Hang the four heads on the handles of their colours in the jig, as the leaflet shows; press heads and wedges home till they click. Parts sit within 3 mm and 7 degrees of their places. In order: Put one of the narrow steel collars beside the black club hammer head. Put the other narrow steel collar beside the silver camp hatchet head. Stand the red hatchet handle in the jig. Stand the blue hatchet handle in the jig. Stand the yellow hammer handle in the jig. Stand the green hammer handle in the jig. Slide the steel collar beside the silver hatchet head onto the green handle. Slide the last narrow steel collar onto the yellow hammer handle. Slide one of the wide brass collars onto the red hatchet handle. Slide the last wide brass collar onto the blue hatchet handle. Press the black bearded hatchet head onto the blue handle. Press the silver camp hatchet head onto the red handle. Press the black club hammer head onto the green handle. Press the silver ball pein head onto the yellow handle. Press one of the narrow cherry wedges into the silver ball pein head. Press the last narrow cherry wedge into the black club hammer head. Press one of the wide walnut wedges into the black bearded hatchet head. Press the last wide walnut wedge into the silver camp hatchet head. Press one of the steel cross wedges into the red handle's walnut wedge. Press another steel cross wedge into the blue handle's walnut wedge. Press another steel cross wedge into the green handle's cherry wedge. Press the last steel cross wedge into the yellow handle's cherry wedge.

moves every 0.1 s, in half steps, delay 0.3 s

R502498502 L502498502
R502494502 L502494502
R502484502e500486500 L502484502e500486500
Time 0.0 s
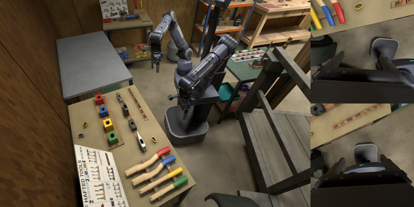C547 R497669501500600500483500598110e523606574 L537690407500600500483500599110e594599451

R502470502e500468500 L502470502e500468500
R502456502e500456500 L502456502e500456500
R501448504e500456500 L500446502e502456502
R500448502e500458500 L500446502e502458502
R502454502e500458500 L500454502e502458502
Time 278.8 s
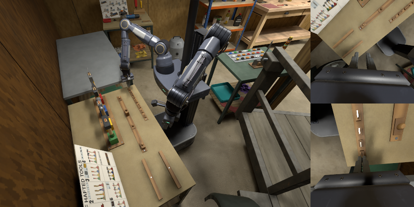C547 R430737528500600500410500457002e439615574 L509666365484599506532500595023e562572415

R471400474500524498500e536444498
R464404468500530500500e529456491
R459412464500536500500
R457426465500538500500
R455432463500538500500
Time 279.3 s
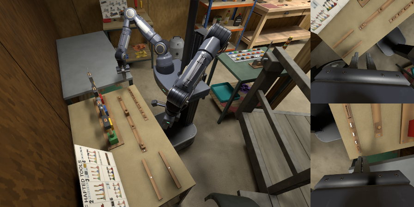C547 R424711522500600500403500475002e449599574 L509666365484599506532500595023e562572415

R457442465500538500500
R457450465500538500500
R457452463500538500500
R457454463500538500500
R457454463500538500500
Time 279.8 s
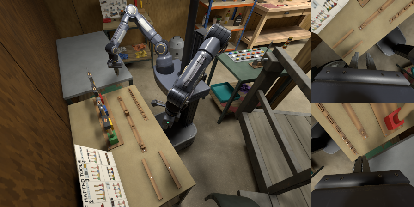C547 R412694512500600500400500510002e450595568 L509666365484599505532500595023e562572415

R457454465500538502500
R457456465500536502500
R457456465500536500500e480512467
R457456463500538500500
R457456465500538502500
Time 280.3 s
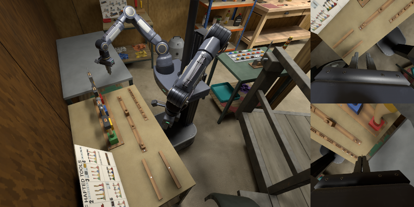C547 R400682502500600500410500543002e447595559 L509666365484599505532500595023e562572415

R457454465500536502500
R457454465500536500500
R457454465500538500500
R460458466500536502500
R464462468500532502500
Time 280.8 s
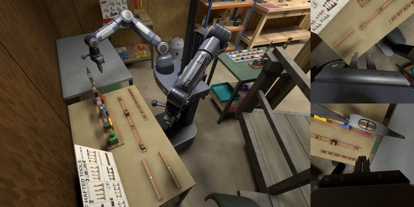C547 R389671493500600500427500569002e443597550 L509666364484599505532500595023e562572415

R469466473500528502500
R476472480498522500500
R484482489500514500500
R493492497500506500500
hold
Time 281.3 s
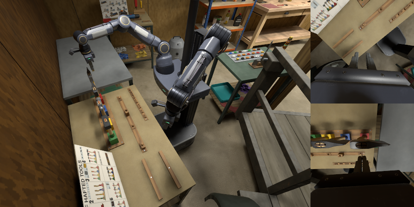C547 R378660484500600500453500588002e439602535 L509666364484599506532500595023e562572415

hold
hold
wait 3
R487500494
R473504486
R473512486
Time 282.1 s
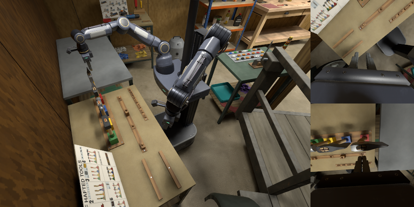C547 R377659484501600500455500589002e438603533 L509666364484599506532500595023e562572415

R483516493
R491516497
R498514500
R500512502
R503512504
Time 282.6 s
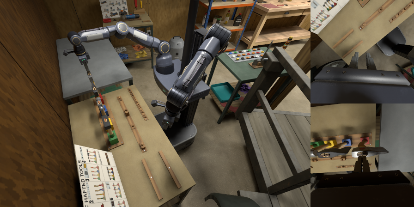C547 R372661481501600500455500589002e436609526 L509666364484599506532500595023e562572415

hold
hold
hold
hold
hold
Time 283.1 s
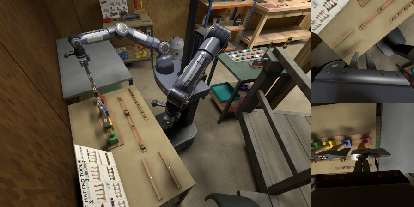C547 R372665481501600500455500589002e435610527 L509666364484599506532500595023e562572415

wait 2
R503500504
R503506504
R502510502
R502510502
R502510502
R502510502
R503512504
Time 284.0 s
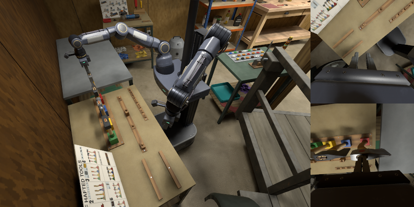C547 R372666481501600500455500589002e435610527 L509666364484599506532500595023e562572415

R503516504
R501522504
R500526502
R501530504
R501534504
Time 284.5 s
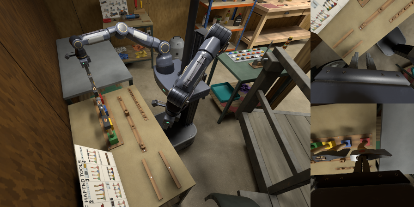C547 R372667481500600500455500589002e435610528 L509666364484599506532500595023e562572415

R501536504
R501500504500500500500
hold
hold
hold
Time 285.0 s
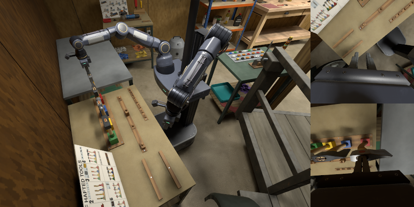C547 R372668481499600500455500589002e435610528 L509666364484599506532500595023e562572415

hold
hold
R502500502500500498519
R502500502502500498500
hold
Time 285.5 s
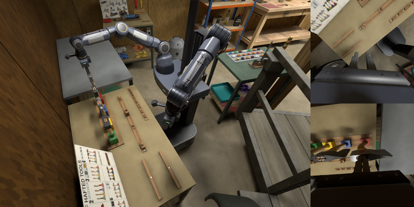C547 R372668481499600500455500589002e435610528 L509666364484599506532500595023e562572415

R503500504
R503500504500500500500
hold
hold
hold
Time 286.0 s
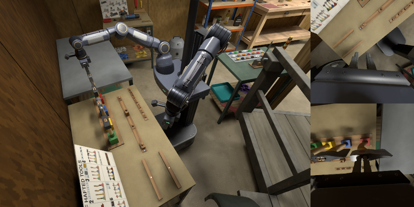C547 R372668481500600500455500589021e435610528 L509666364484599506532500595023e562572415

R503482504
R505466505500498500500
R518466513500488500500
R536484520500476500500
R548518530500466500500
R555550535500464500500
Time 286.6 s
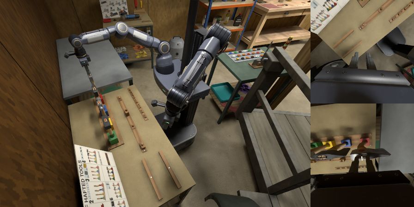C547 R372663481500600500454500589021e436607529 L509666364484599506532500595023e562572415

R555566537500462500500
R555568535500462500500
R557568535500462498500e505496552
R557568535500460498500
R557568535498460500500
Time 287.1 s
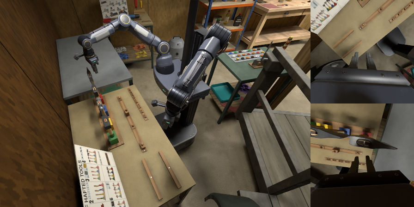C547 R385673489500600501428499570021e441599545 L509666365484599506532500595023e562572415

R557568535498462500500 L502500502
R557568535500462500500
R555568535500462500500
R555566535500462498500
R557568535500462498500
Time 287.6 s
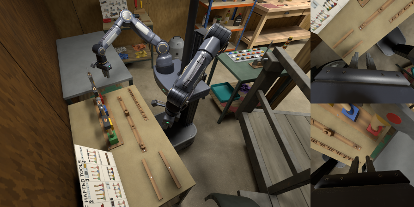C547 R400692498500600500408500539021e442599556 L509666365484599506532500595023e562571415

R557568535500462500500e494520523
R555566535500462500500
R555568535500462500500
R557568535500460500500
R557568535500462500500
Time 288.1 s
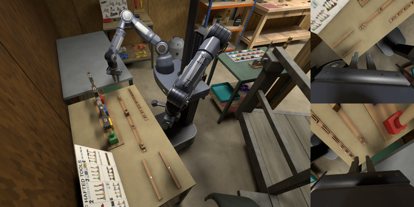C547 R415711507500600500400500505021e442603562 L509666365484599506532500595023e562572415

R554566533500464500500
R552562532500466500500e483534505
R543550525500470500500
R532538521500478500500
R523528514500484500500
